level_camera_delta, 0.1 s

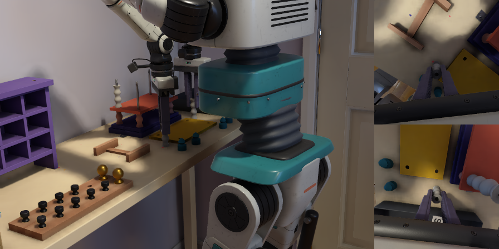R 6 455 1737, 0 100 0, -85 0 52, 22. L -83 455 1446, 0 100 0, -22 0 98, 22. Base. Camera 510, -1 29 96, 100 4 0

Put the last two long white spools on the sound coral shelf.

R500491500500500500479 L500492500500500500478 B500500500
